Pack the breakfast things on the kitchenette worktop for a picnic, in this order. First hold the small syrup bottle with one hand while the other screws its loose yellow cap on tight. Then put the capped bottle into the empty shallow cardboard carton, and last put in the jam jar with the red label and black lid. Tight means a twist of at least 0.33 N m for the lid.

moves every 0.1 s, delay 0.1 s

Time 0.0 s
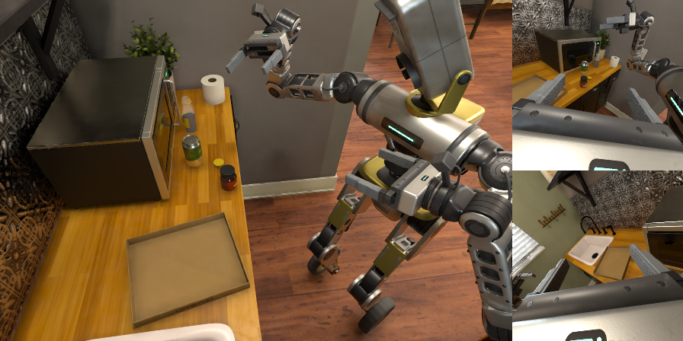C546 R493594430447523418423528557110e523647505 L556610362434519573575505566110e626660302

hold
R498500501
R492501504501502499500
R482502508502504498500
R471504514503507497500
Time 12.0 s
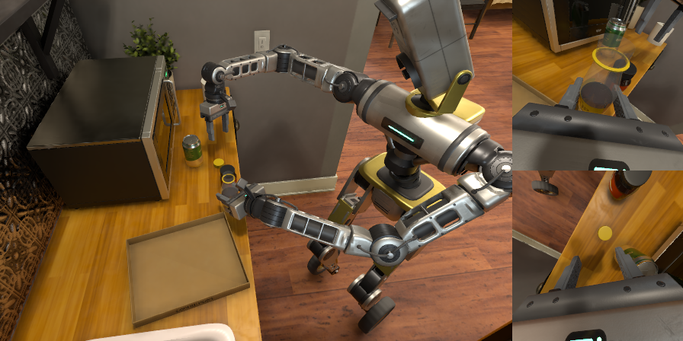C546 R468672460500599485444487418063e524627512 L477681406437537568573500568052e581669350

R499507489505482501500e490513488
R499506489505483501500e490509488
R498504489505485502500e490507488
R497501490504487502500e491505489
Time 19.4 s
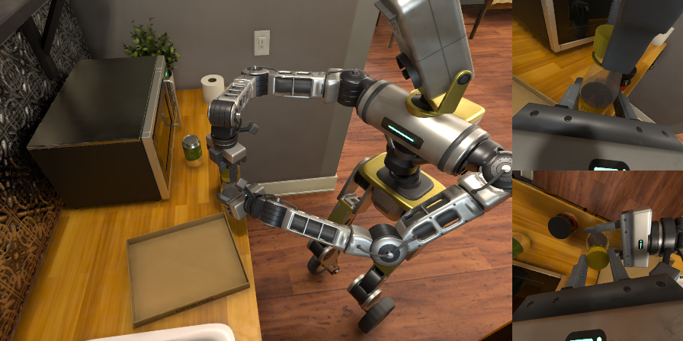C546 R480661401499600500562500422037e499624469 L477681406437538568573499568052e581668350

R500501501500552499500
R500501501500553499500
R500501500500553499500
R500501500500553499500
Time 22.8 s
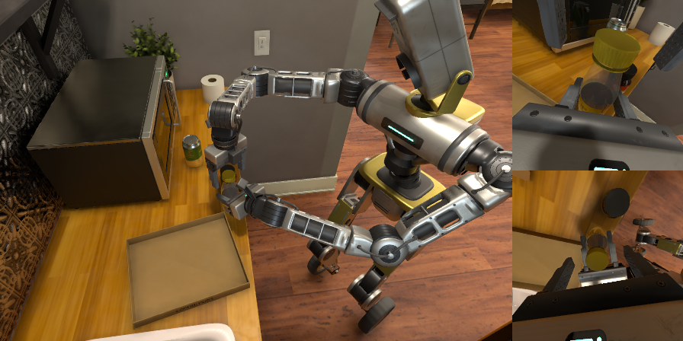C546 R480662402500600500570500572090e499624469 L477681406436537568573500568052e581669350

R501493500
R500480500e500485500 Le500500500
R501474502500497502500e500480501
R502476507500491504500e502483508
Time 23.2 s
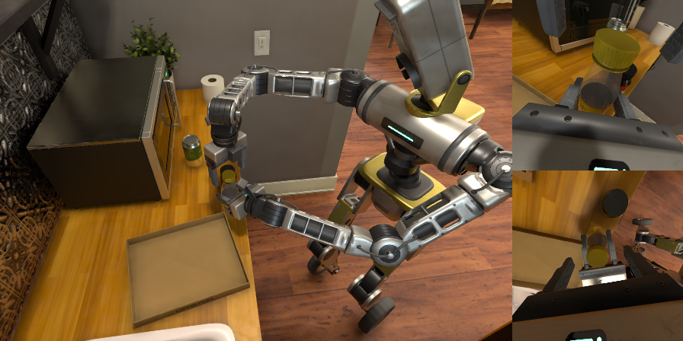C546 R480658402500600500570500572090e499621469 L477681406437537568573500568052e581669350

R505482518500483507500e506483523 L499494499500499500500
R509487533500476510500 L498485495500496499500
R513496542501472511500 L496474486500492500500
R514508544503472512500 L495469475499489500500
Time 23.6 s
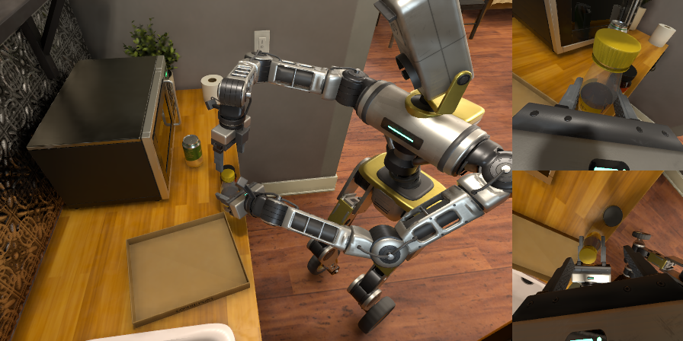C546 R483650410490599499550506586090e502615479 L476678405435538566571500570052e581668349

R509522535505472512500 L493471464500488500500
R501535521506472512500 L491480456500487500500
R495537508506475511500 L490490452500486500500e504499488
R493529502505481508500 L490495451500487500500e505500490
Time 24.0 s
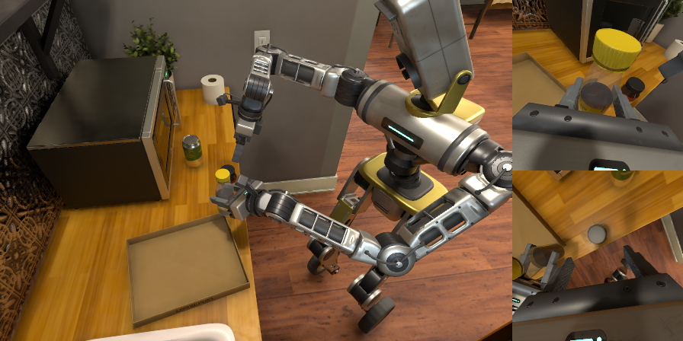C546 R486659424472596496507506600090e510619497 L473667390424539553557500582052e582666341

R495518500504489505500 L490499450500487500500
L490499449500486500500
R500501499500499501500 L490501450500486501500
R500500500 L491503450500487501500
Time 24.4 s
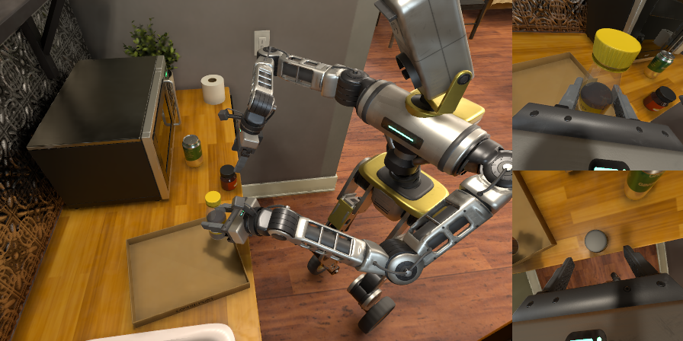C546 R484668425465593496488500599090e512622499 L469666368415539536539500592052e584665336

L492508453500489501500
L493514459500491501500
L494518468500494501500
L497518480
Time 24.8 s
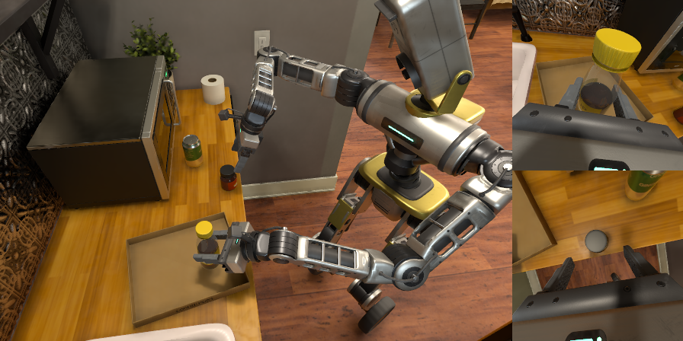C546 R484668425464593496488500599090e512622499 L465670347410538521523500597052e585665333

L499512491
L500505498
hold
hold
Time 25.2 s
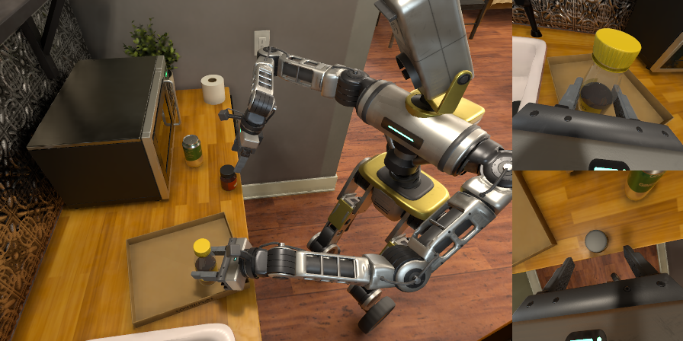C546 R484668425464593496488500599090e512622499 L464675341409537519521500598052e585665332

L500499500
R498504499 L500500500
R494513499 L500503500
R490524499 L500507500
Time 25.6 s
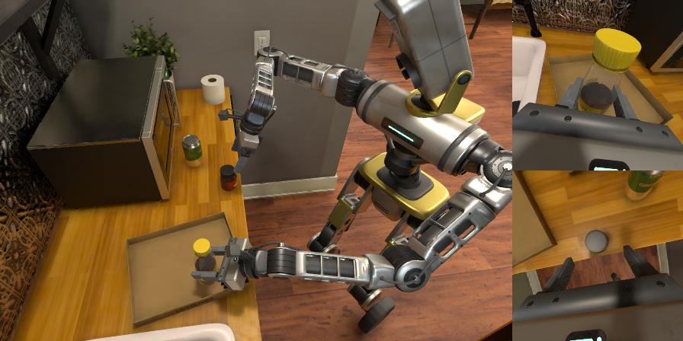C546 R484668425464593496488500599090e512622499 L464675341409537519521500598052e585665332

R487534499 L500509500
R486536499 L500509500
R487531499 L500507501
R491523499 L501504501
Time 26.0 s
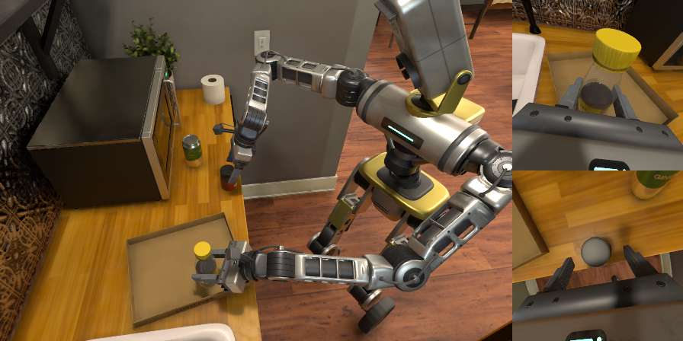C546 R478682424464593496488500599090e511625498 L464679341409537519521500598052e586665333

R495515499
R497508500
hold
hold
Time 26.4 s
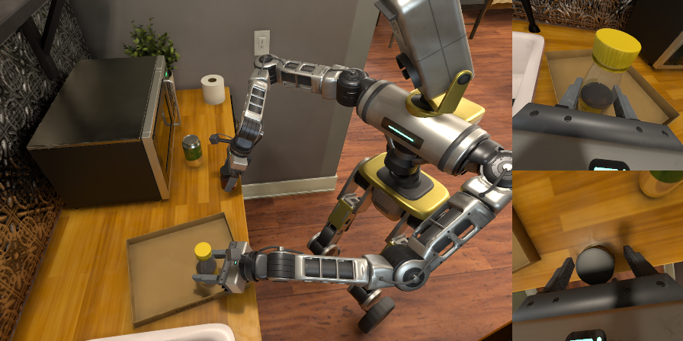C546 R475689424464593496488500599090e510628496 L464680342409537520521500598052e586666333

hold
R500500500500500500463 L500502499500500499530
hold
R500500500 L500501500
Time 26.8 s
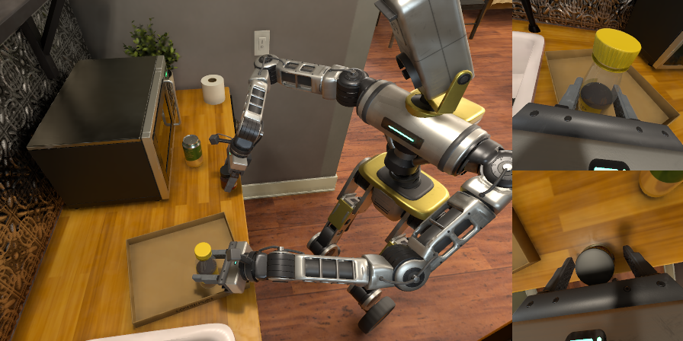C546 R475689424464593495488500599074e510628496 L464680342409537520521500598061e586666333

hold
R500495500 L505497499
R500487499500500500494 L514492497500499499500
R499477495 L524485493500498497500
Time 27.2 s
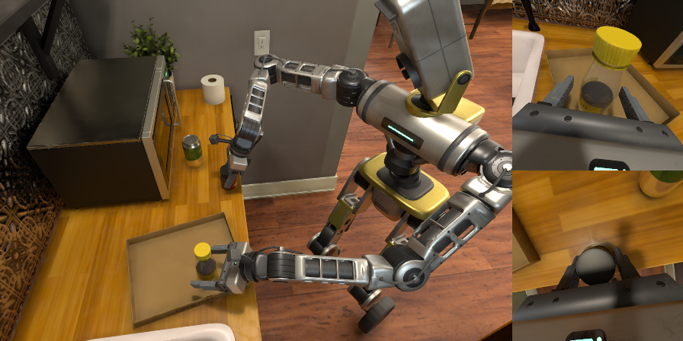C546 R475689424464593496488500599056e510627496 L465680341409538520521500598082e586666333

R498468489 L533478490499497495500
R497469484 L534474484499497494500
R497478483 L528471476499497494500
R497489488 L519468469499497494500
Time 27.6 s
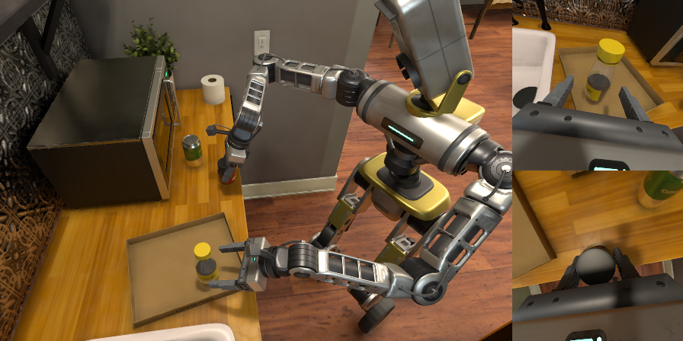C546 R475677420464593495488500599056e508625493 L477671337411544515517500599082e595669326

L513467465499497494500
R500499499 L509470468500497495500
L506477475500497496500e496485491
L503486484
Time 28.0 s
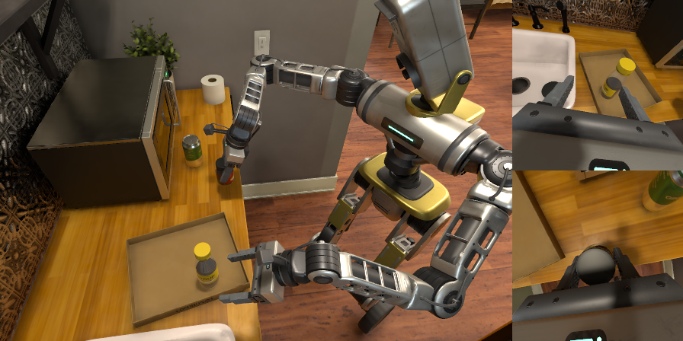C546 R474674417464593495488500599056e507625490 L484658323415551511512500599082e596661317

L501495493
hold
hold
hold
R498499489500498500500
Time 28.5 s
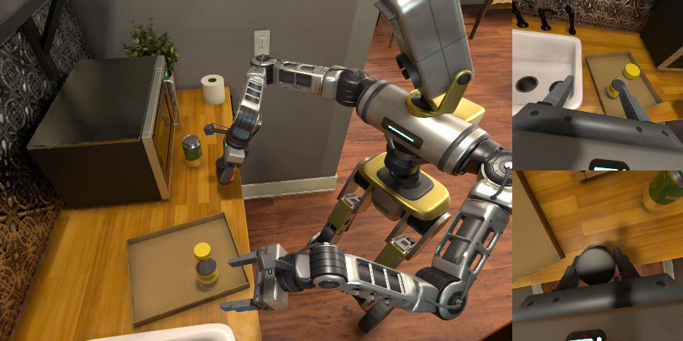C546 R474674417464593495488500599056e507625490 L485654318416553509511500599082e595659316

R495499475500494499500
R492499461500491499500e486497466
R490498451500489500500e486499460
R490497447500488500500e488501456
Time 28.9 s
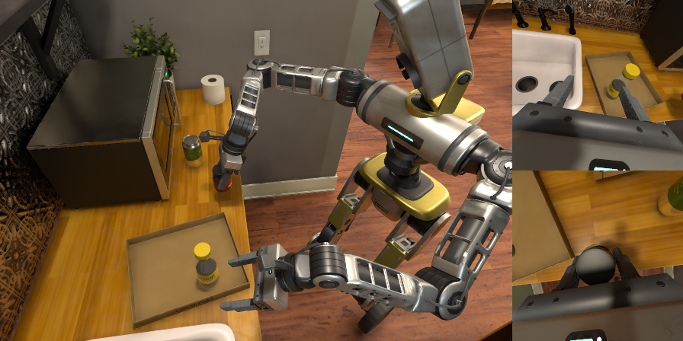C546 R472674407466594493480500598056e503625482 L485654318416553509511500599082e595659315

R490499447500487500500e491501455
R490503447500487501500e494502454
R491507449499487501500e497503456
R492515456499488501500
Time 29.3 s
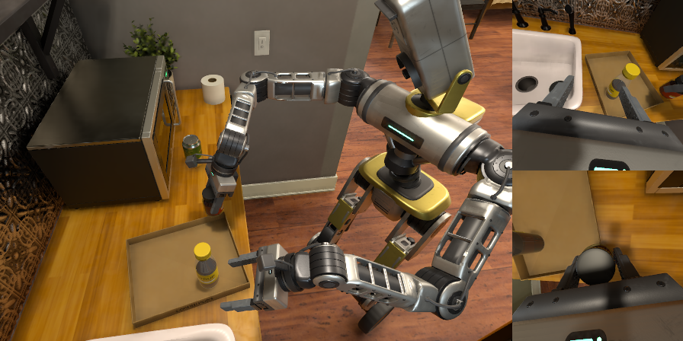C546 R467674383468594487462500592056e499625461 L485654318416553509511500599082e595659316

R493523465499488501500
R496527477499489501500
R498525489500492501500
R499517496500496500500
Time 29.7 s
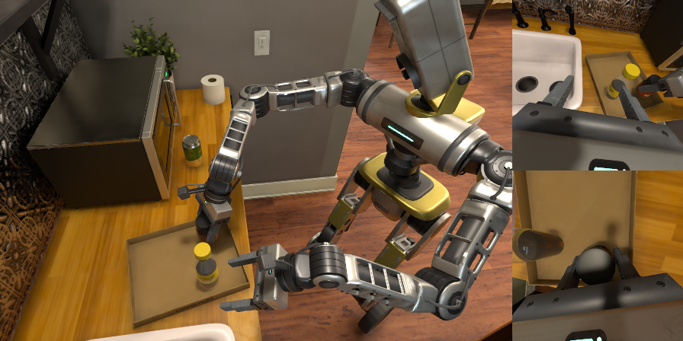C546 R464683367470593481446500584056e499629448 L485654318416553509511500599082e595659316

R500509499
R500504501
hold
R500501501500500500500
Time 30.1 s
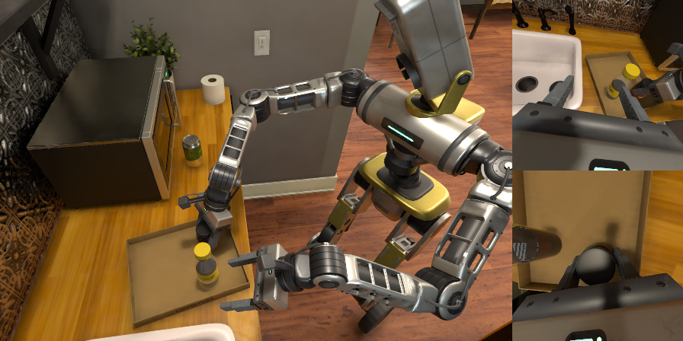C546 R464688366471593480443500582056e499632447 L485654318416553509511500599082e595659316

hold
R500502501500500500527
hold
hold
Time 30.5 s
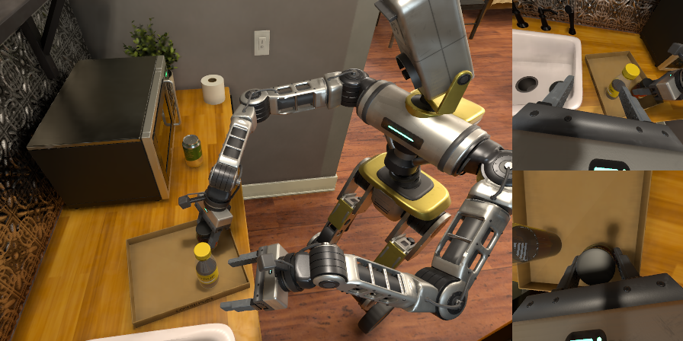C546 R464688366470593479443500582062e499632447 L485654318416553509511500599082e595659316

hold
R500497500
R503489502
R507479504
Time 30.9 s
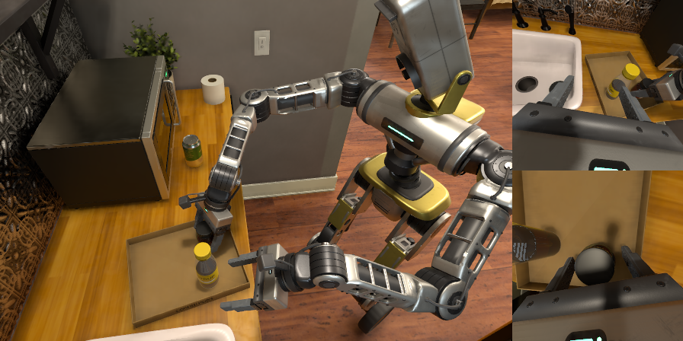C546 R464688367471593479443500582083e499632447 L485654318416553509511500599082e595659316

R512467508
R516459511
R520458515
R522462518
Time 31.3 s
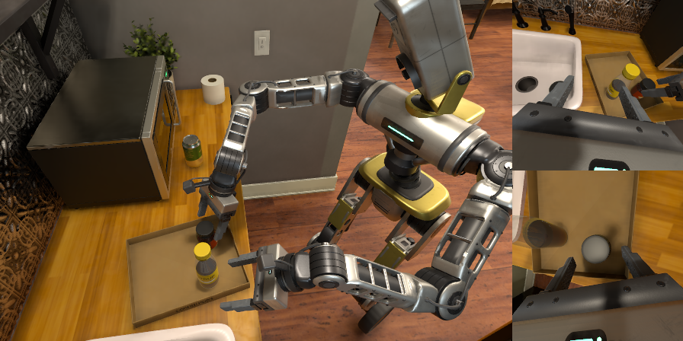C546 R469675370470593479443500582083e498626452 L485654318416553509511500599082e595659316

R519471516
R515481513
R508490507 L500500500
hold
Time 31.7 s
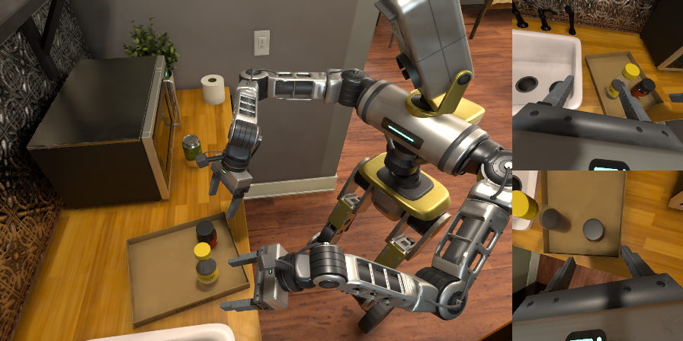C546 R477662377470593479443500582083e498621460 L485654318416553509511500599082e595659316

hold
hold
hold
hold
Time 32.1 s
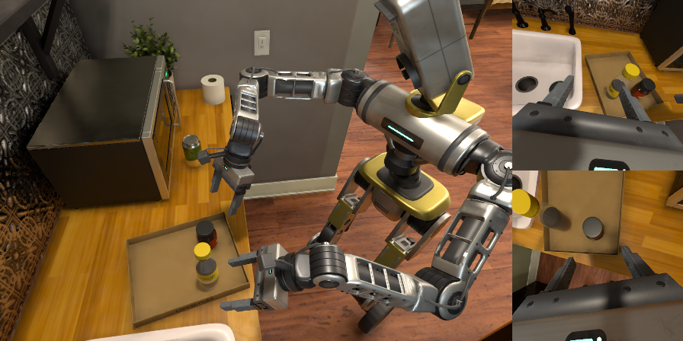C546 R478661377470593479443500582083e498620460 L485654319416553509511500599082e595659316

hold
hold
hold
hold
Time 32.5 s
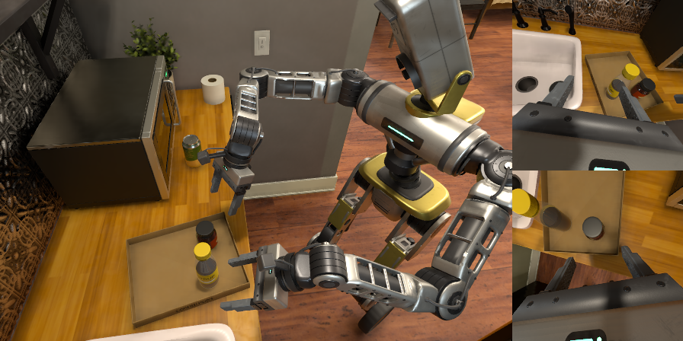C546 R478661377471593479443500582083e498620460 L485654318416553509511500599082e595659316

done
